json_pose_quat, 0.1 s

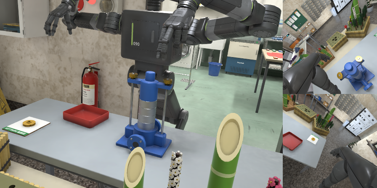R 291 -339 323, 0 0 -100, 100 0 0, 96, tips 15 -12 123, 21 106 124, 4 106 125, -13 107 122, -28 104 102. L 453 303 336, 0 0 -100, -100 -1 0, 96, tips 15 12 123, 24 -105 124, 6 -106 125, -10 -40 66, -21 -39 60. Base. Camera 1181 615 455, -83 -46 -31, -50 86 7
{"right": {"position": [0.291, -0.339, 0.323], "rotation": [0.000, 0.707, 0.707, 0.000], "gripper": 0.096, "thumb": [0.015, -0.012, 0.123], "index": [0.021, 0.106, 0.124], "middle": [0.004, 0.106, 0.125], "ring": [-0.013, 0.107, 0.122], "little": [-0.028, 0.104, 0.102]}, "left": {"position": [0.453, 0.303, 0.336], "rotation": [0.001, -0.709, 0.705, -0.001], "gripper": 0.096, "thumb": [0.015, 0.012, 0.123], "index": [0.024, -0.105, 0.124], "middle": [0.006, -0.106, 0.125], "ring": [-0.010, -0.040, 0.066], "little": [-0.021, -0.039, 0.060]}, "base": [0.000, 0.000, 0.000]}

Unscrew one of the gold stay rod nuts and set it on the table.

{"right": {"rotation": [0.001, 0.707, 0.707, 0.001]}, "left": {"position": [0.452, 0.303, 0.333], "rotation": [0.001, -0.684, 0.730, -0.001], "thumb": [0.015, 0.007, 0.124], "index": [0.024, -0.097, 0.125], "middle": [0.006, -0.101, 0.125], "ring": [-0.010, -0.041, 0.066]}}
